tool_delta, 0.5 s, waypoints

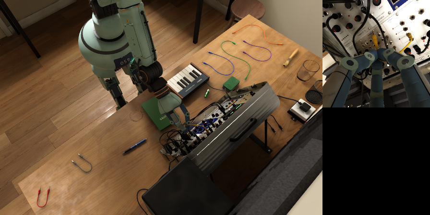R 66 857 402, 51 58 -63, 66 -74 -15, 0, tips 0 -4 149, 7 4 149, -5 5 149. Base. Camera 1099, -2 87 50, 100 3 0

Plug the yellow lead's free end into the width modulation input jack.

R491495497489499487511t500516491i482489488m519488487
